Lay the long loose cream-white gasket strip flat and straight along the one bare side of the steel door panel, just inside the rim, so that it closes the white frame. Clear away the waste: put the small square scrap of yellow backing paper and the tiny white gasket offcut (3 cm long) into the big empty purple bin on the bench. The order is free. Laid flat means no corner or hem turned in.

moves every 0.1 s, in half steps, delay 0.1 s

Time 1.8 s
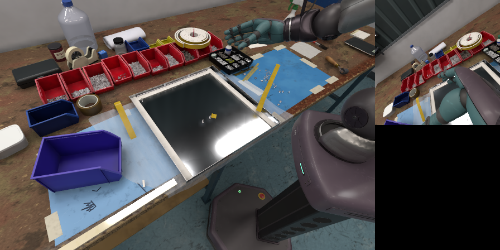C551 R538570389411540478485518597096t515488623i521606624m504606625r487607622l472604602e609486314

hold
Rm500498500
Ri498500500m500481499r500489501l500498501
Ri496500500m500456485r500458494l502476507
Ri495500500m502444462r502436467l506446496
Rm502457456r503448447l507438468
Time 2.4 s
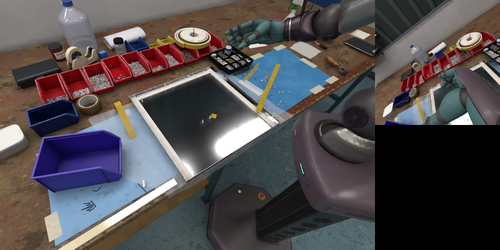C551 R538570389411540478484518597081t515488623i518606624m504563611r488565615l474579609e609486314

Ri498500500m502481468r502476454l504461454
Rm501495486r501496475l502487462
Rm500499493r500500493l500501483
Rt500501500i499499500m500500495r500500496l501500495
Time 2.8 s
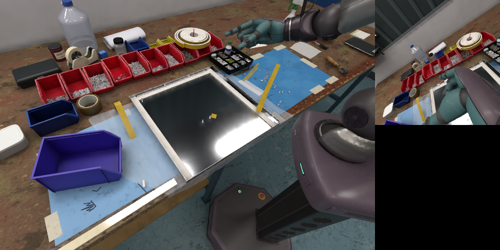C551 R538570389411540478484518597072t515488623i516605624m506543578r490540568l478539562e609486314

R495510494502488499500t500511501i499489501l501500498
R486526485506468495500t500512501r500500499
R473544475511446494500t500514499i500485496l500500499
R462560466515428493500t500512494i500487489
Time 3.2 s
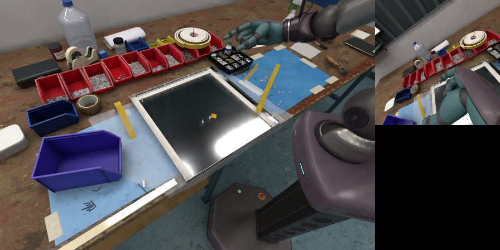C551 R536573387415543468472516595053t515500624i515592624m506544574r490540566l479539560e607485321

R456570459516416495500t500513486i501486483
R453576453518410497500t500511484i501490486
R451576449517408499500t500505491i501497493
R451576449517408502500t500502497i500501500
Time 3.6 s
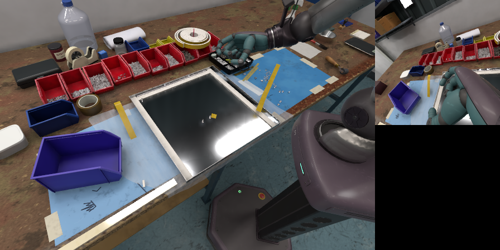C551 R530585379439549438432509573031t516514609i516577608m506544574r490540566l479539560e600488344

R450576448515408503500t501506498i501496499m500500499r500500499l500500499
R450578445514408505500t500503497i500498499m501500500r500501500l501500500
R449578443511408504500t500506499i501493497m500500499r500501499l500500499
R448578442509408505500t500499499i499500500m500500501r500500501l501500500
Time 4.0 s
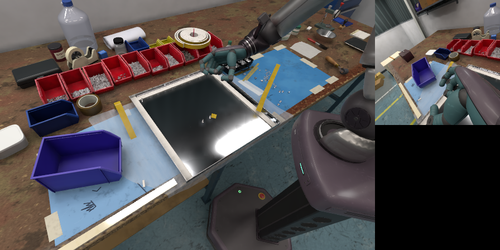C551 R523597370475554420405503531026t516518607i516575607m507544574r490540566l479539559e589498364

R446578440506408505500i500501501
R448578439506408505500t500498499
R447578437505410504500
R448578436505410504500
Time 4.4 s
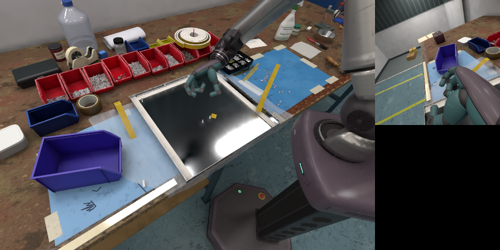C551 R516610361516557419402500481027t516518606i516575608m506544575r490540566l479539559e574512375

R449578433505410504500
R450576432509410505500
R453574433514410512500
R455572431519412518500
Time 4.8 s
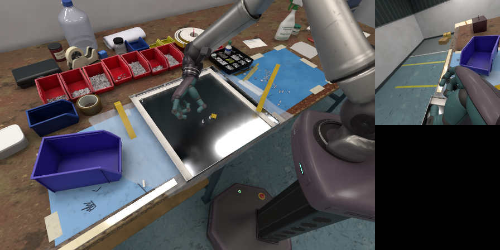C551 R509622352550561439423500436027t516518606i516576608m506544575r490540566l479539559e555528376

R459570433519414525500
R462568434522416531500
R466564436519418538500
R467562437516420543500
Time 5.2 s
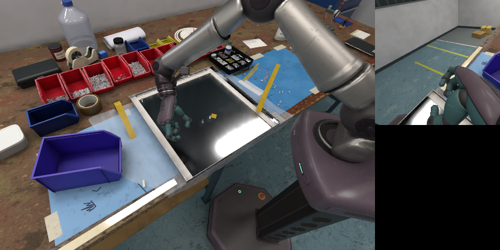C551 R503634343561574473460500408027t516518606i516576608m506544575r490540566l479539559e541537367

R469562440511422547500
R472560444507424552500
R476560445501426554500
R477558447495428556500e480504460
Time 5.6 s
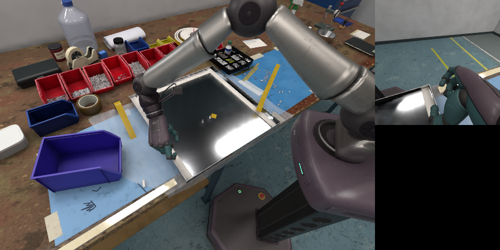C551 R497645335544590500502499400027t516518606i516576608m506544575r490540566l479539559e535540358

R478556451489428559500
R479556456484430558500
R481552462481436555500
R484546467478444547500
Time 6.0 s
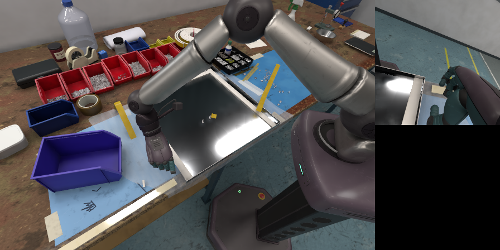C551 R492654327513599505539499408027t516518606i516576608m506544575r490540566l479539559e532541355

R489534476482458536500
hold
hold
hold
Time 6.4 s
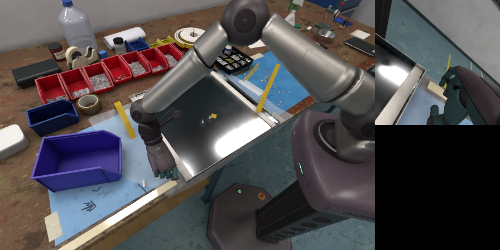C551 R490659324497600498556500417027t516518606i516576608m506544575r490540566l479539559e532543357

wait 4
R504498502
hold
hold
R503498500
hold
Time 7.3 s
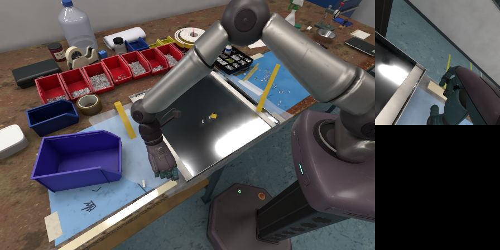C551 R490659324497600498556500417027t516518606i516576608m506544575r490540566l479539559e533543357

hold
R505510486
R506524472i500499500m500500499
R508538458t501501500
R507544454500498500500t500501500
R508546458
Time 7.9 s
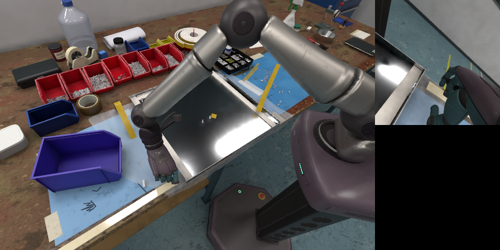C551 R491663320497600498556500417026t516518606i516575608m506544574r490540566l479539559e531546355

R506544465
R506540478
R503534488
R504524495
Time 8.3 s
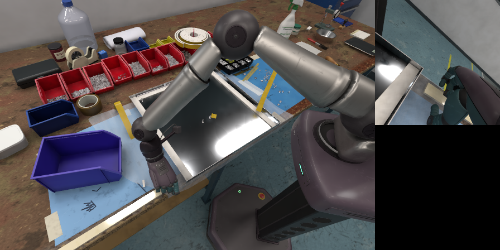C551 R491670314497600498556500417026t516519606i516575608m506544574r490540566l479539559e528552353

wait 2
Ri500501501
Rt501500500
hold
Rt502512500i501489501
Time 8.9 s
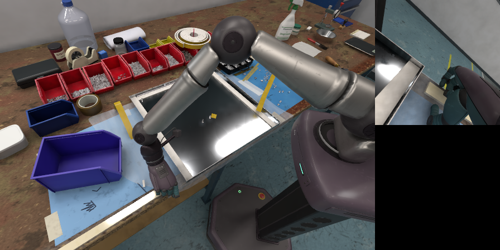C551 R491671314497600498556500417026t516519606i517574607m506544574r490540566l479539559e528553353

hold
R502502503t501510500i501489501
Ri500496501
Rt500501500i500499500
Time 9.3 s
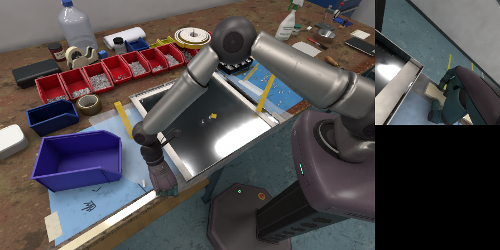C551 R491671314497600498556500417012t517527607i517566608m506544574r490540566l479539559e528552353

Rt499496499i500498499m500500499r500500498l500500499
R502500503t500498499i501496499m500500497r500500497l500500498
R502492503
R502480503m500500497r500500497l500501498
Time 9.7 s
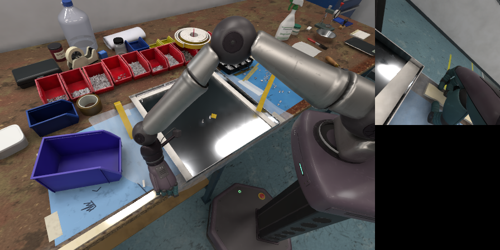C551 R491671314497600498556500417015t517525606i518564607m506544571r490540564l479539558e528552353

R504466502r500501498
R503456500l500501499
R503452500m500500499r500501499l500500499
R503460500
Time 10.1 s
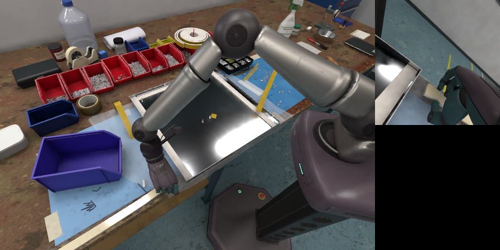C551 R491666314497600498556500417014t517525606i518564607m506544570r490541562l479540556e529548353

R503474500
hold
hold
hold
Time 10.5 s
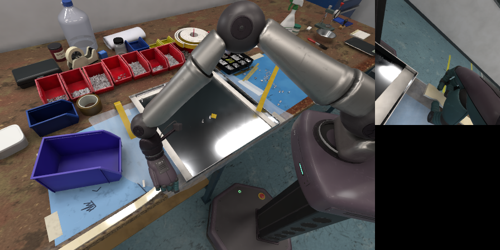C551 R491663314497600498556500417014t517525606i518564607m506544569r490541562l478540556e530545353

hold
R526498518
R553498533
R577498547
R587498554e534464542
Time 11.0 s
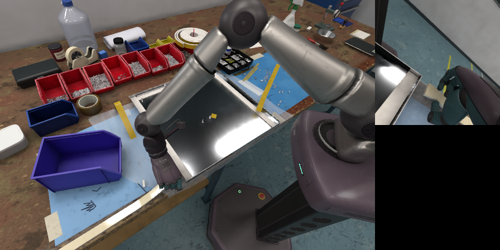C551 R497663318497600498556500417014t517525606i518564607m506544569r490541562l478540556e533543357

R588498556e536466540
R588498556e539468541
R588498556e540470542
R589498557e542472541
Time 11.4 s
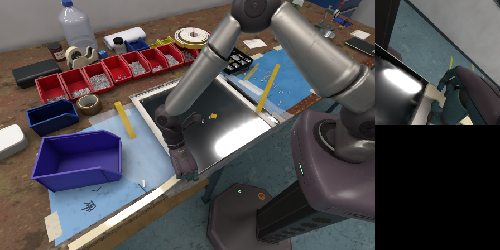C551 R511663326497600498556500417014t517525606i518564607m506544569r490541562l478540556e539537364

R589498557e542474541
R589500557e543476540
R588498556e543478540
R589500557e545480539
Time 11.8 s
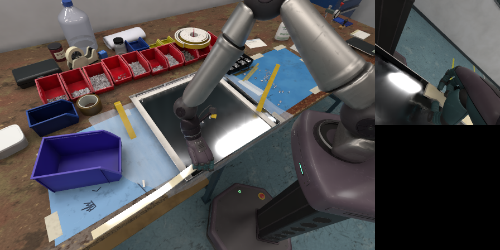C551 R525663335497600498556500417014t517525606i518564607m506544569r490541562l478540556e546533370

R589498557e546480537
R589498557e547482535
R588498556e547482535
R588498556
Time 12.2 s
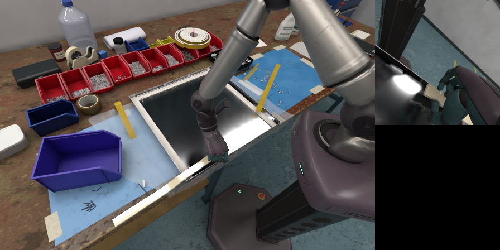C551 R538662344497600498556500417014t517525606i518564607m506544569r490541562l478540556e554530376

R588498556e560490545
R588498556e569494550
R589498557e579498557
R587498557500502500500e580498552
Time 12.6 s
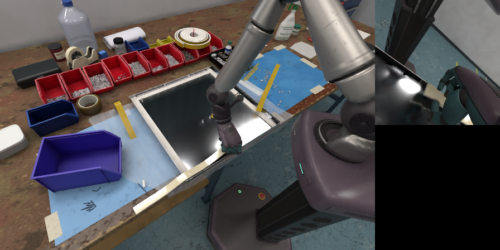C551 R552662353497600498556500417014t517525606i518564607m506544569r490541562l478540556e564528383

R588500556e587500551
R587500557e587502544
R588500556e593502542
R587498557e591502536
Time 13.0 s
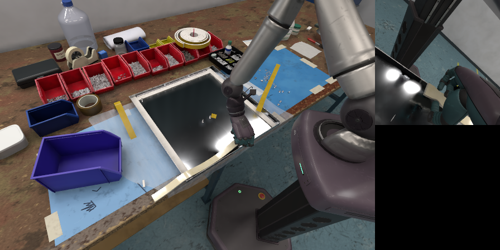C551 R566662362497600498556500417014t517525606i518564607m506544569r490541562l478540556e578528391

R587498554e597504534
R585500555e595504528
R581502553e595508525
R577502552e587508519
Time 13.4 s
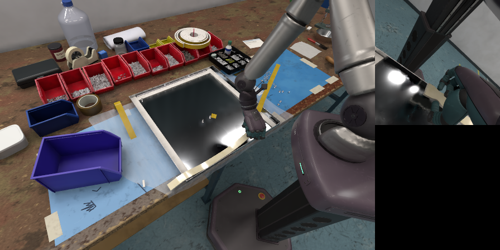C551 R579662371497600498556500417014t517525606i518564607m506544569r490541562l478540556e594529396

R572504548e574508514
R567506544e569510510
R560508542e566514510
R556510540e562516508
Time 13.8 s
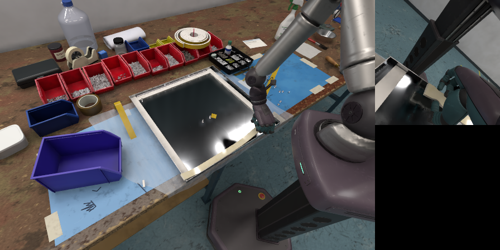C551 R590663379497600498556500417014t517525606i518564607m506544569r490541562l478540556e606530398

R552510538502500499500e562516508
R548508533e560518506
R534506524e546514505
hold
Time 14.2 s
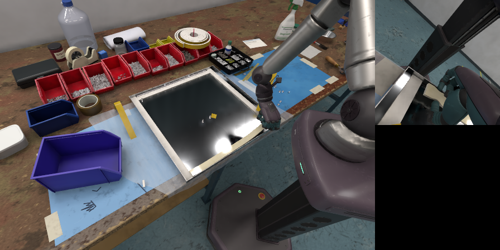C551 R598665384497600498555500417014t517525606i518564607m506544569r490541562l478540556e615533399

hold
hold
R500498497
hold
R501498494t500506498i501493498
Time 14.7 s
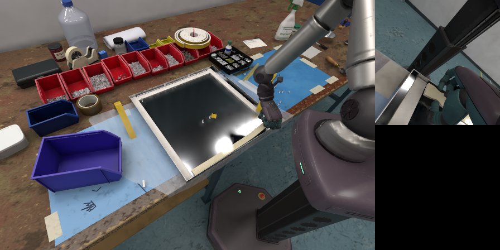C551 R599665385497600498556500417014t517525606i518564607m506544569r490541562l478540556e617533399

R499500488t501513495i502487494m500500499r500500499l501500499
R497500487t501511496i502490495
Rt499500500i500503500m500500502r500500501l500500501
Rt498488503i497517503m500499504r500499504l500500503
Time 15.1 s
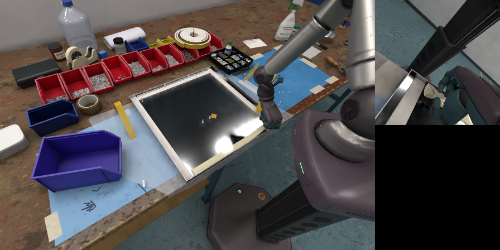C551 R598665384497600498556500417005t518531604i519558605m506544569r490541561l479540555e616533399

Rt498487503i497520503m500500506r500499505
Rt498488502i497517501r500499503
Rt499493500i499509500r500500502l500500502
Rt499497500i499502500
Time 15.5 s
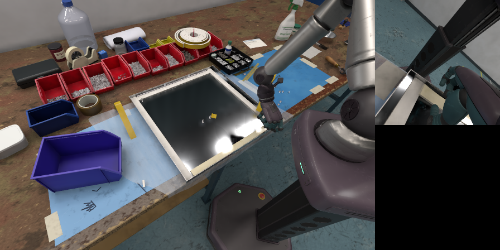C551 R598665384497600498556500417031t515516608i516579607m506543574r490540566l479540558e616533399

Rt501500499i500499500
Ri500498500
Rl500499500
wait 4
R498500497
hold
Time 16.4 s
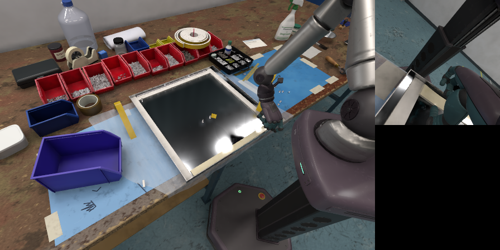C551 R598665384497600498556500417030t516516607i516578607m506544575r490540566l478539559e616533399

hold
hold
hold
R493478500504506495500t500505499i500495500
R483458508507514487500
